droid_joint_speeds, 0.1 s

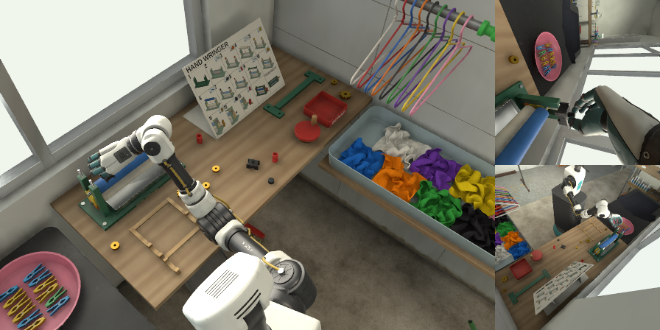R joints 72 24 86 57 -94 -80, 706 -294 235, 74 -5 -67, 13 99 7, 12, tips 21 40 124, 22 62 124, 4 74 125, -13 74 122, -27 76 109. Torso joints 194. Base. Camera -35 236 1255, 28 -56 -78, -89 -45 0

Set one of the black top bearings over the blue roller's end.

[0.76, -0.51, -1.27, -0.66, 0.16, -0.39, 1.00, 0.000, 0.000, 0.000, 0.000, 0.000, 0.000, 0.000, 0.000, 0.000, 0.000, 0.000, 0.000, 0.000, 0.000, 0.000, 0.000, 0.000, 0.000, 0.00]
